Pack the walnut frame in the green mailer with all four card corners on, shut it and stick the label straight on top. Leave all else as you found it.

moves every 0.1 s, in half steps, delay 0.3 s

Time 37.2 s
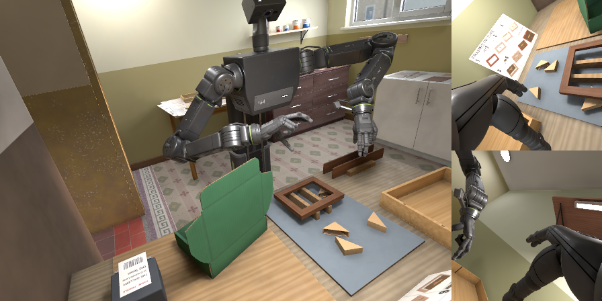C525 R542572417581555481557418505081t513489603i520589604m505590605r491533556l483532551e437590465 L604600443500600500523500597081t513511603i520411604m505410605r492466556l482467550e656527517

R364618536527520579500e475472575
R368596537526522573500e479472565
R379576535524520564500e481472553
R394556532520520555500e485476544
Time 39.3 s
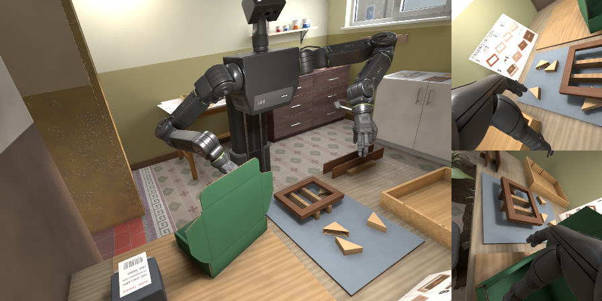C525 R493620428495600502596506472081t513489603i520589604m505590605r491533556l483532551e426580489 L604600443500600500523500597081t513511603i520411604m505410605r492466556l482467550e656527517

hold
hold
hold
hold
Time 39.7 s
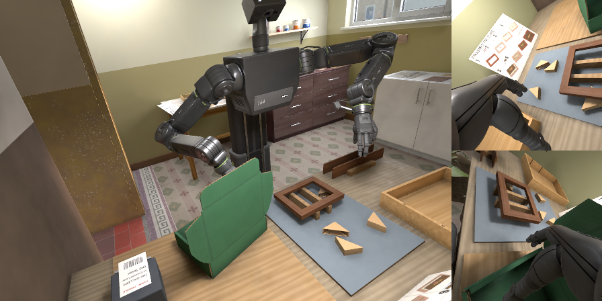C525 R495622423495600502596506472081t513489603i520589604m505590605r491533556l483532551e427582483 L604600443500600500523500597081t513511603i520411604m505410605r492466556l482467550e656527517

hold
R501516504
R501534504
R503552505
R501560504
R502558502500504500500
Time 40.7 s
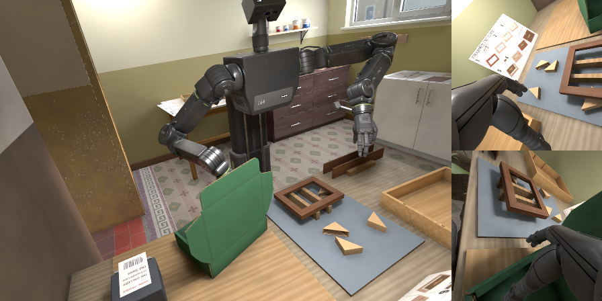C525 R496633424495600502596506471081t513489603i520589604m505590605r491533556l483532551e430585485 L604600443500600500523500597081t513511603i520411604m505410605r492466556l482467550e656527517

R502500498500536500500e524518531
R505500493500532500500
R509498487500528500500
R509498484500526500500
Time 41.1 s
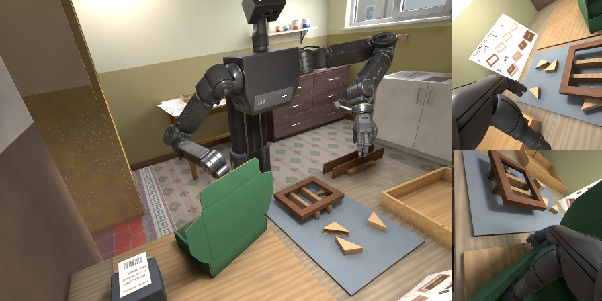C525 R496636424495600502590505457081t513489603i520589604m505590605r491533556l483532551e433588490 L604600443500600500523500597081t513511603i520411604m505410605r492466556l482467550e656527517

R512498482500524500500
R510500482500524500500m499500500
R510498480498522500500e544532507
R508500479498522500500e549534510
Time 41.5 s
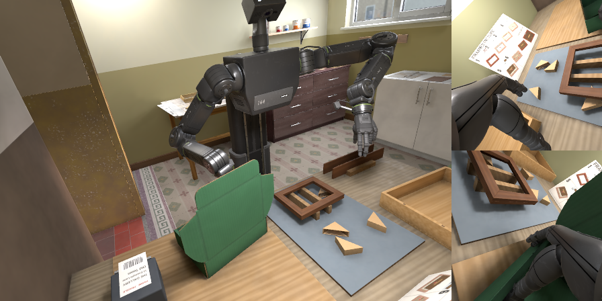C525 R497636421496600503582506443081t512489603i520589604m506590605r491533556l483532551e437591493 L604600443500600500523500597081t513511603i520411604m505410605r492466556l482467550e656527517

R508498479498522500500t501500500e553534509
R508500481500522500500
R508498481500518500500
R504496489500504500500
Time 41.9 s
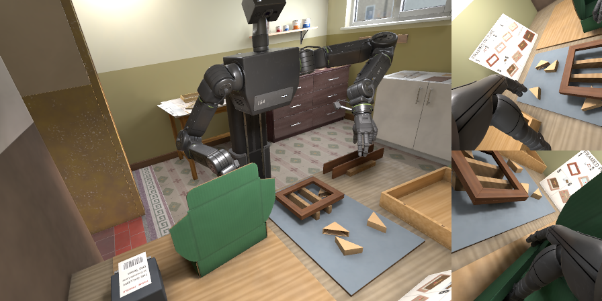C525 R499636418496600503574505433081t512489603i520589604m505590605r491533556l483532551e444596494 L604600443500600500523500597081t513511603i520411604m505410605r492466556l482467550e656527517

R501488494500488500500
R498468500500480500500e466484467
R498446500500478500500e455478458
R500438502500484500500e461478462
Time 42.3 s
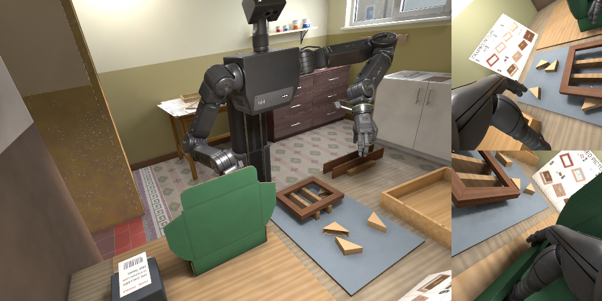C525 R500636415497600504569505428081t513489603i520589604m505590605r491533556l483532551e450599494 L604600443500600500523500597081t513511603i520411604m505410605r492466556l482467550e656527517

R500444502500488500500
R500464502500492500500
hold
hold
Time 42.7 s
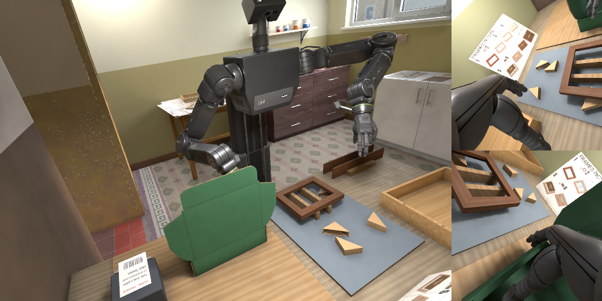C525 R500628415496600504577505436081t513489603i520589604m505590605r491533556l483532551e444597489 L604600443500600500523500597081t513511603i520411604m505410605r492466556l482467550e656527517

hold
R500498502
hold
hold
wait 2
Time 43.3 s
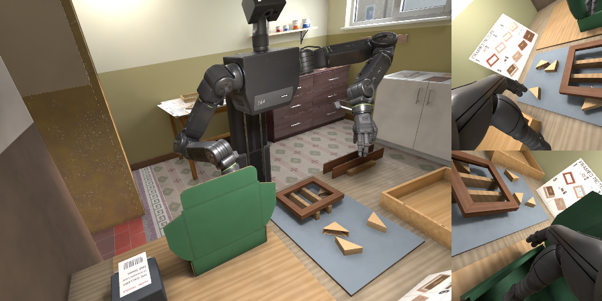C525 R500625415496600503578505438081t513489603i520589604m505590605r491533556l483532551e442595486 L604600443500600500523500597081t513511603i520411604m505410605r492466556l482467550e656527517

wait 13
R510502510494498501500t500509501i500492501m500495500l500501499 L489508502502506500500t500495501i500508501m500505500
R525504519486496499500t500515501i500487501m500489500 L477520502502512500500t500490501m500511500
R548510534476492499500t499515501i500486501m500488500 L456540504504522499500i500507501m500511500
R564514545468486498500t499512500i500489500m500488500 L440554504507530497500t500494500i500505500m500505500
R577514552462482496500t500506500i500495500m500488500 L425568506509538496500t500496501i500503500m500501500
R579514553461476492500t500506500i500496500m500495500 L418574504509542496500t500486501i500508501m500506500r500500498l500500498
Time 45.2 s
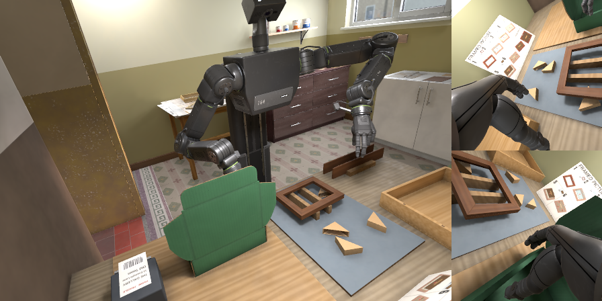C525 R502625416496600499579503439068t513500605i520579605m505582605r491533556l482533550e443596488 L602601443500600501526499596073t513504604i520419605m505418605r492466556l482467550e656527516

R576510548464472489500i500496500m500495500 L413578505509544496500t500497500i501500500m500501500r500500499l501500500
R567508542468468485500t500505500i500498500m500499500 L413576505509544496500t500490500i500503500m500505500r500500499l500500499
R553504531473464480500t501515498i500494499m500493499r500500498l500500498 L419572506509542496500t500506499i500497499m500498500r500500501l500500501
R541502518480462480500t500502500i500498500m500498500r500500499l500500499e444474464 L428564504507538495500
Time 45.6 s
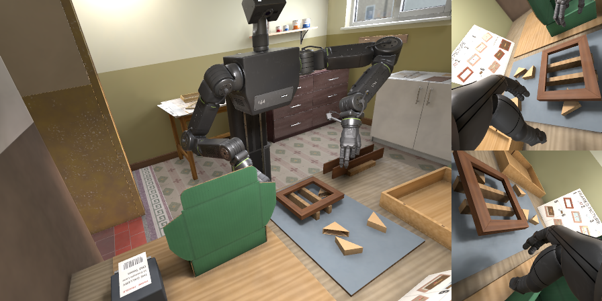C525 R515628423499598479585490448049t512510605i520571606m505571605r491533556l482533550e448597499 L591612443503600505545494589057t513494605i520425606m505424605r492466555l482467549e653531504

R527498507486460477500t500496500i501500500r500501500 L442550505505530495500
R516494499490458478500i500502500r500500501l500500501 L456536504503522496500
R508492489494454480500i500501500 L475520503t500502500
R503490484497454483500
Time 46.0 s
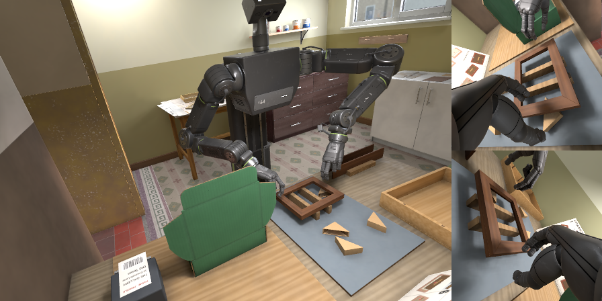C525 R524628428514593466591475468036t513518604i520566605m505567605r491533554l482533549e446595502 L579624444508599509564488576061t513497605i520423605m505423605r492466555l482467550e646537489

R500488478500452490500
R499488473502454498500e450412331 L500500502
R502490472502456509500e478430353
R505492475501458516500e503458384
